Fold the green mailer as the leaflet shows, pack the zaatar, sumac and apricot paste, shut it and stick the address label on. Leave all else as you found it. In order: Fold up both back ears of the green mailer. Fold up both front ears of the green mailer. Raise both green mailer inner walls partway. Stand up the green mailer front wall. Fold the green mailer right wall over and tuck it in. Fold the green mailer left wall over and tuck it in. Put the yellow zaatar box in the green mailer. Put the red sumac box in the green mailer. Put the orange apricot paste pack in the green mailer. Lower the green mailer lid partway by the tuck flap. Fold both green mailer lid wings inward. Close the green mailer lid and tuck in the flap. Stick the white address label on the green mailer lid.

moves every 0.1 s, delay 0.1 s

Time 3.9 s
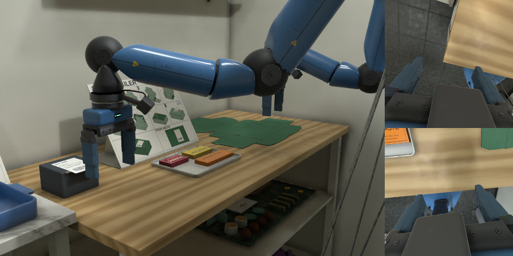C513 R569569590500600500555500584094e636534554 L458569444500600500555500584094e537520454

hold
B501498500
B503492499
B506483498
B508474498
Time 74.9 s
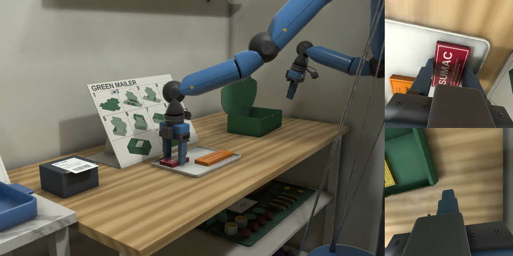C513 R611575707479597516560500580000e688534654 L484605566500600500422500562054e556511570

hold
hold
L501500500
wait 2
L500482500
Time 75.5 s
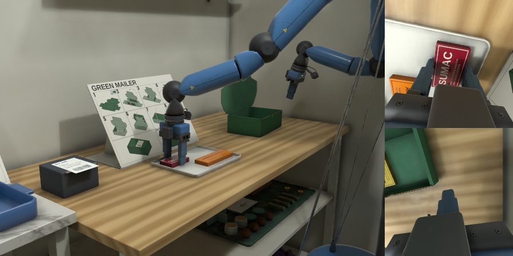C513 R611575707479597516560500580000e688534654 L484605566499600500421500562053e556512570

L502464503500501500500
L511461513500505500500
L521467525499510499500
L531478537499514499500
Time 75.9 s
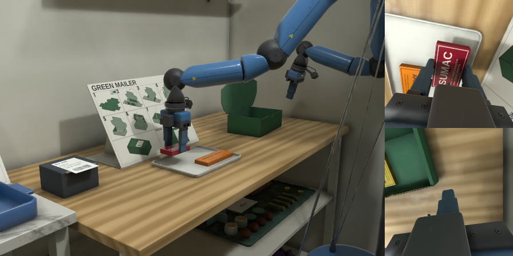C513 R611575707480597516560500580000e688534654 L486594568499600500424499565053e565518571

L536487545500517499500
L539491548500518499500
L539492548499518499500
L539493548499518499500
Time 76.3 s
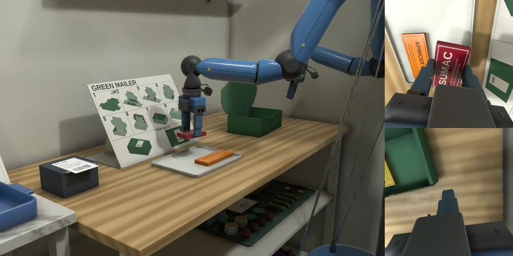C513 R611575707480597516560500580000e688534654 L501586587499600499441500581053e580527577

L538493548500517500500
L538493549501517501500
L538494550501517501500
L537495550500516502500
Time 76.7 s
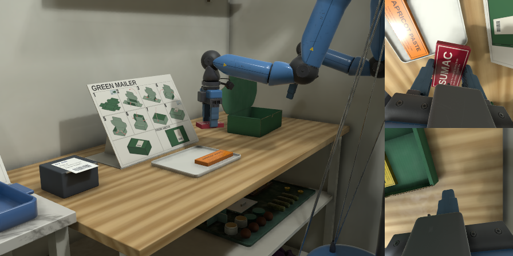C513 R611575707480597516560500580000e688534654 L517583608498600498465501594053e593531581

L536496550501516503500
L536496551501516503500
L537496551501516503500
L536497551501516503500
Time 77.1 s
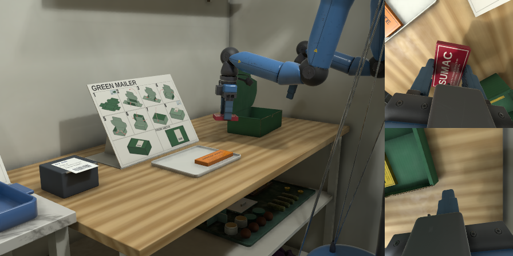C513 R611575707480597516560500580000e688534654 L533581630493600499489500599053e601532584

L536498551501515502500
L536500552501516502500
L536501552501517502500
L536503551501516502500
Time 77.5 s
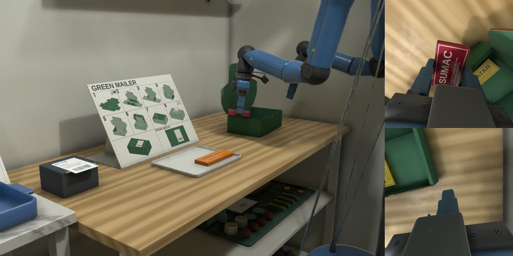C513 R611575707480597516560500580000e688534654 L549580653489599502513500599053e603532589

L535504552501516502500
L535505552501517502500
L536505552501517502500
L536505552501517502500
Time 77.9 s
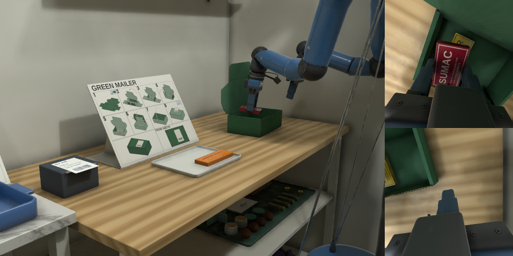C513 R611575707480597516560500580000e688534654 L564582676487599505537500593053e604529600

L534504549501515502500
L521502530501509501500
L507500510
L501500501501501500500
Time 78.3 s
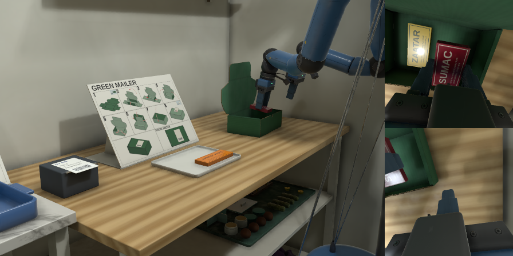C513 R611575707480597516560500580000e688534654 L577584695485598508555501584053e606524612

hold
L499502500500500499500
L498517502496500494500
L497532503492500489500
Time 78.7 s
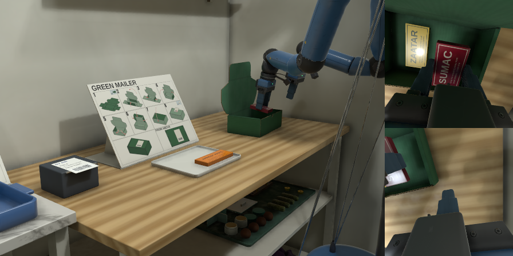C513 R611575706480597516560500580000e688534654 L577585695486599509556500583053e606524612

L497539502493500490500
L497539501496500494500
L499530500499500497500
L500519499500500499513
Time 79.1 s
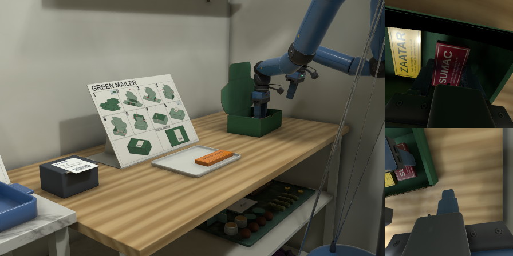C513 R611575707480597516560500580000e688534654 L576601696499600499556501583053e600516624

L501509499
hold
hold
hold
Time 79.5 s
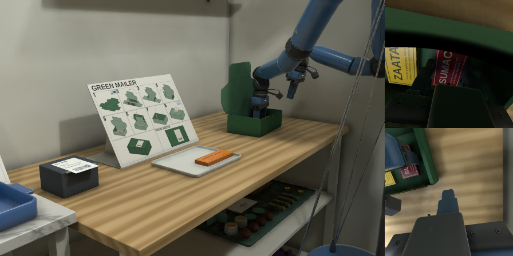C513 R612575706479597516560500580000e688534654 L576605695500600499556501583061e598513627

hold
L500499499
hold
hold
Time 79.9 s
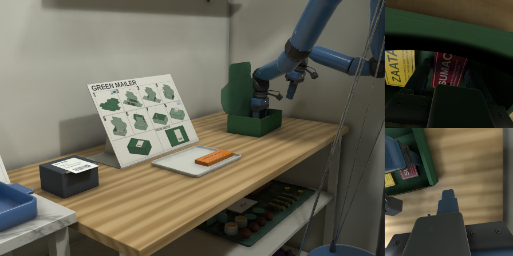C513 R611575707480597515560500580000e688534654 L576606696500600499556501583066e598514627

hold
hold
hold
hold
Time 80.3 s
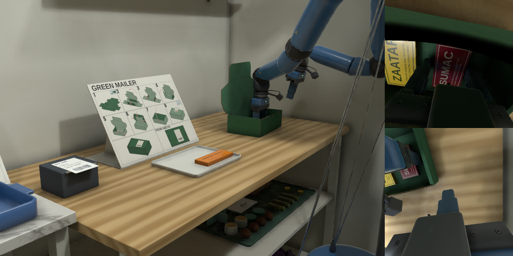C513 R611575707479597516560500580000e688534654 L576606696500600499556501583066e598514627

L501482500501501502500
L501464500503501503500
L501458496503499504503
L497461486504495507500
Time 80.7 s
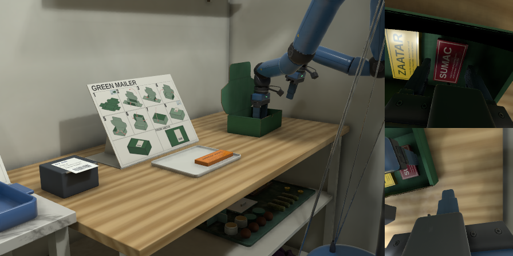C513 R611575707480597515560500580000e688534654 L576598696498600502556500583066e601518621

L493464476505492509500
L485473463504488506500
L477485451501482501500
L472492444498479498500
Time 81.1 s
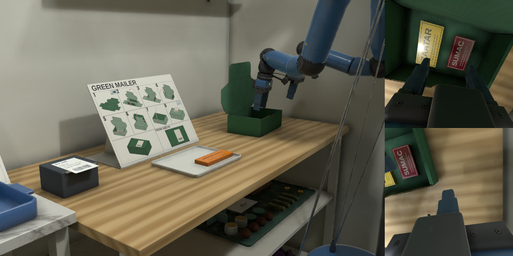C513 R611575707479597515560500580000e688534654 L573583686487599507546499589069e605527605

L471494442498479497500
L472496443499479497500
L473498443499479497500
L473500442499479497500
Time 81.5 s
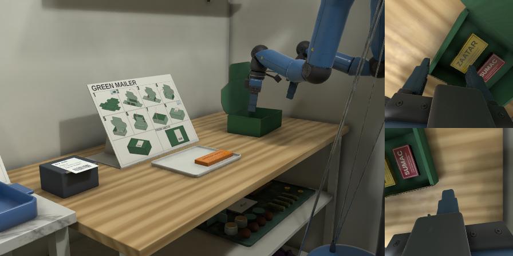C513 R611575707479597516560500580000e688534654 L560580661489599503516499599069e606532590

L473503442499480498500
L474505442499480498500
L474506442500480498500
L473506443500480498500
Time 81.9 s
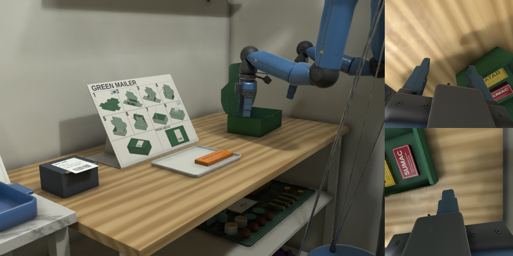C513 R611575707479597516560500580000e688534654 L549581635493600500485499599069e609533580

L472507443500479498500
L472508443500479499500
L472509443500480499500
L471510444500480499500
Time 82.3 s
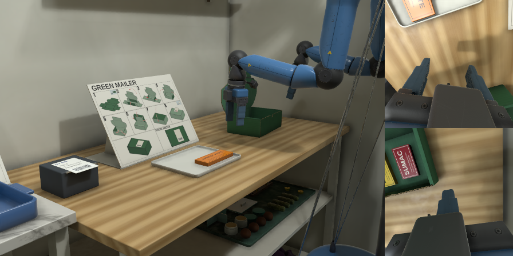C513 R611575707479597516560500580000e688534654 L537584610497600500455499590069e610534575

L470511445500479499500
L470510445500479499500
L471510445499480499500
L479507461499486499500
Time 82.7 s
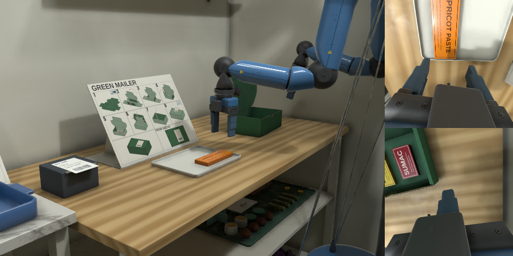C513 R611575707479597516560500580000e688534654 L524588586499600501430499572069e604533574

L492503484
L499500497
hold
hold
